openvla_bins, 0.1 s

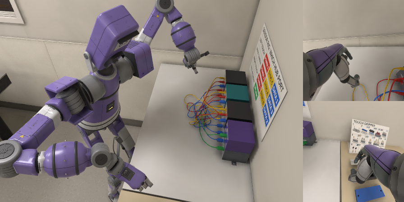R -33 313 901, 27 51 82, 78 38 -50, 12, tips 17 28 107, 17 66 108, 7 43 74, -10 40 66. L 259 -195 1406, 34 60 72, 31 65 -69, 40, tips 15 -10 115, 15 -85 117, 6 -44 74, -10 -40 66. Base. Camera 1041, -3 -72 -69

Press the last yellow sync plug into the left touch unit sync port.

done
